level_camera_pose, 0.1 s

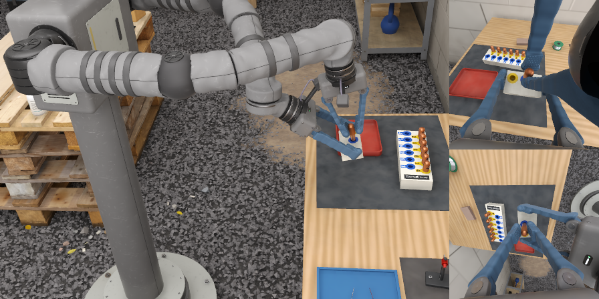R 233 739 1065, 20 98 8, -98 20 -1, 14. L 239 781 1076, 83 55 -3, -11 10 -99, 79. Camera 925, -6 59 81, 100 9 0
R558685516520598508402520499014 L560695519583555497489510401079

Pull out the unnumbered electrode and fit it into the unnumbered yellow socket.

R558682519520598508402520499000 L560695519583555497490510401069
